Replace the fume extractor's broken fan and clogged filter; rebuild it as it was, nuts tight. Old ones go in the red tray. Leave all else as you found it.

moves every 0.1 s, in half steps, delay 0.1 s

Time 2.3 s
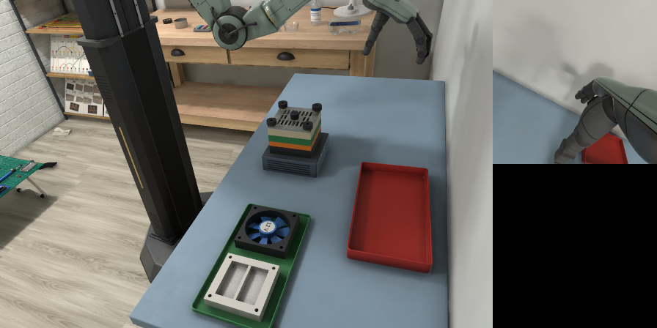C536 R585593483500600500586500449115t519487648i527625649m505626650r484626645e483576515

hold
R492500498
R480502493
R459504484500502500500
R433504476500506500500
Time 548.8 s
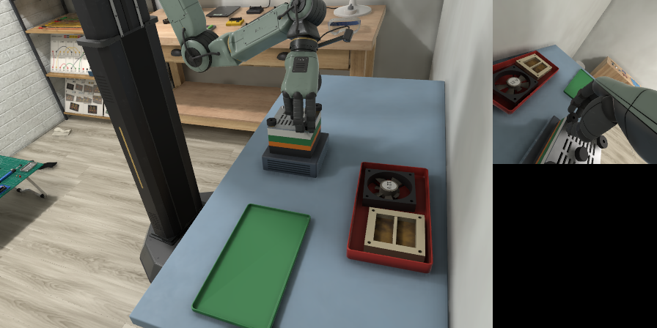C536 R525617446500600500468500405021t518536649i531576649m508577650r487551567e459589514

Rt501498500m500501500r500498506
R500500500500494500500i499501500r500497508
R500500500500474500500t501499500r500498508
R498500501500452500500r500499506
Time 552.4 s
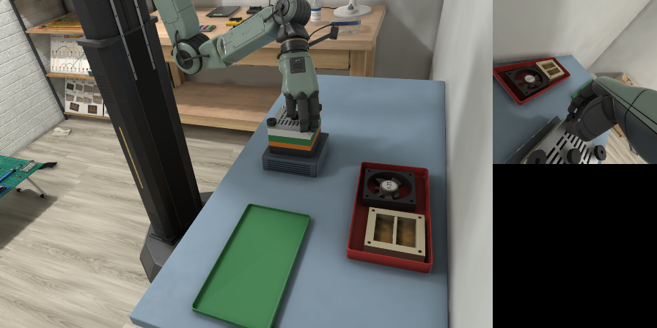C536 R524617446501600499493499400017t519538648i531575650m508573650r487551568e452591517

R503500501500504500500r500501499
R503500501500516500500t504512497
R502500499500528500500
R502500499500534500500
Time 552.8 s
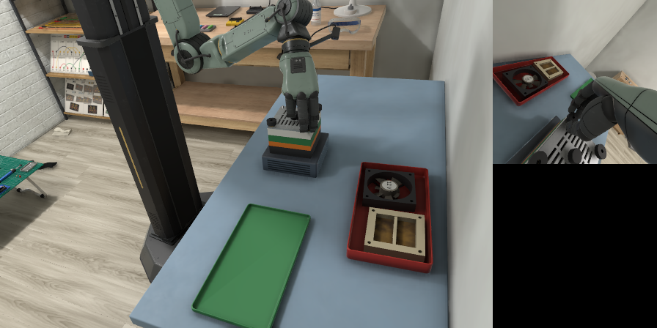C536 R524617446501600499488499401016t519539648i530575650m508573650r487552568e454591517

R503500501501532502500
R503500501501518502500t507511497m499495498
Ri499496498
Rt509510498i500496499
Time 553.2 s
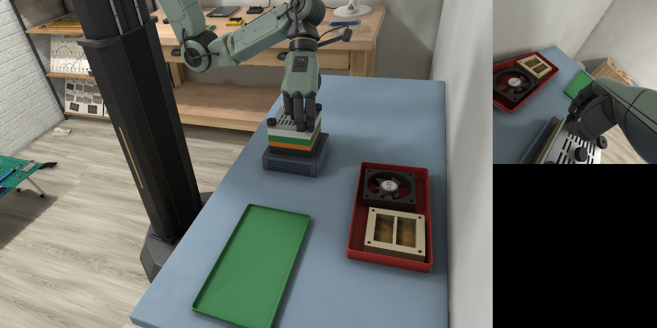C536 R524617446500600499469499405016t516538648i530574649m508574650r487552568e459589515

hold
Rt506508498i499496499m500495498
R502500499502502499500t501502499i499499499m500499499
R502498499t499500500i499500500m500501500
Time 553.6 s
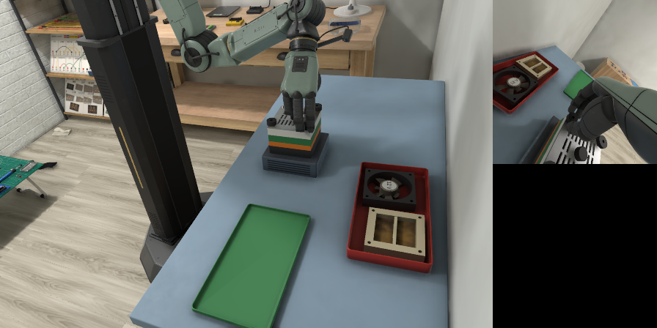C536 R524617446500600499468499405017t517538648i530575649m508574650r487552568e459589515

Rt500499500i500501500
R501496502i500501500m500501500
R500496500t501499500i500501500m500501500
R500496500t501497500i500504500m500503500
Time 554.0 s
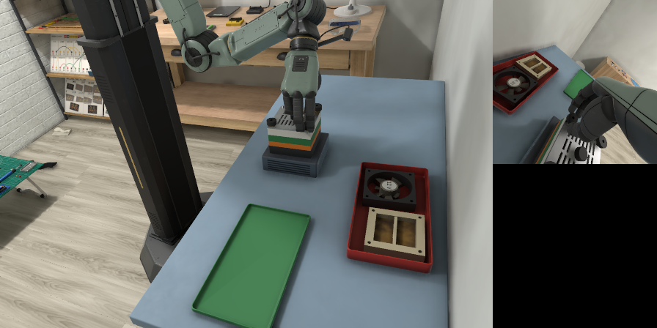C536 R525616446500600500468500405020t516537648i530576649m508576650r487552568e459589514

R500490500t502493500i500508500m500508500r500498504
R500482500t502492500i500509500m500509500r500499506
R499472503500498500500t502494500i501505500r500499506
R502470511500492500500t502497500r500499506
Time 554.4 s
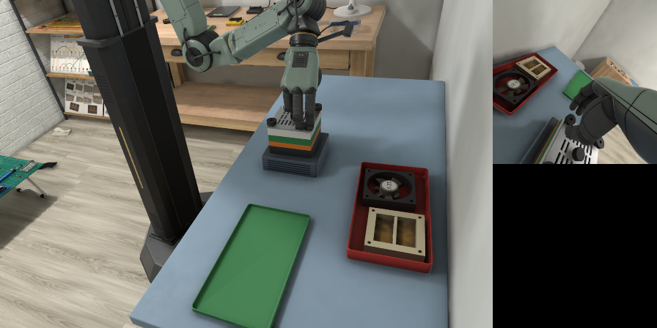C536 R525613446501600500468500405036t518529648i530585649m508584650r487550573e460589514

R504480528500482500500i500499500r500498505
R505490545500468500500r500499504
R508496569500452500500
R509500587500442500500
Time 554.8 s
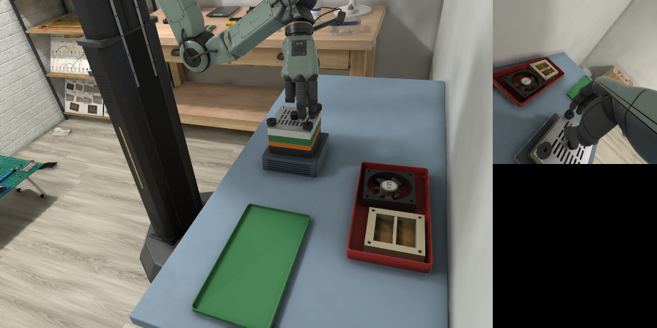C536 R526609453501600500486500401038t519527648i530584649m508585650r487549579e457590516

R511500595500436500500
R512502597502432499500
R513508599503432501500
R513516599503432501500
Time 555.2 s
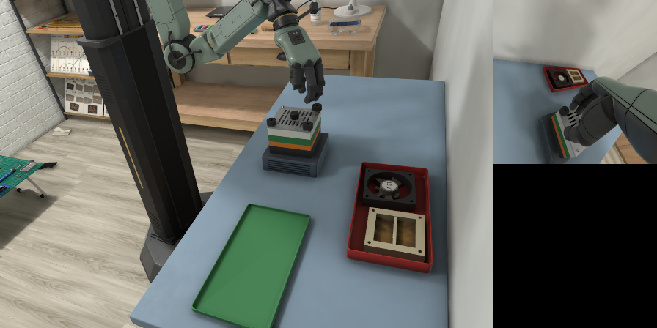C536 R528609474500600499535499406038t519527648i530584649m508585650r487549579e443593525

R513534599502432499500
R513554599502432499500
R513572599503432498500
R512584597503432498500
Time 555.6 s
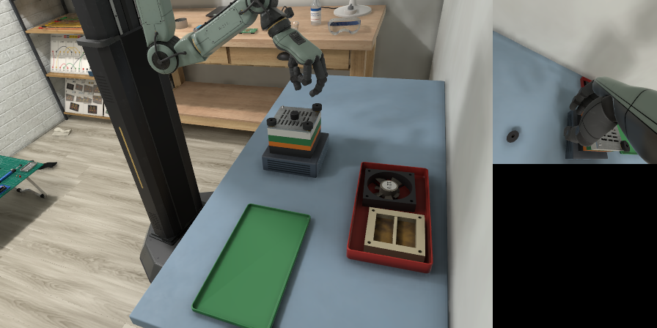C536 R531618496499600499577500436038t519527648i530584649m508585650r487549579e429593529

R510588589503438498500
R511584579503446498500
R508566558503460498500
R503546537502474499500
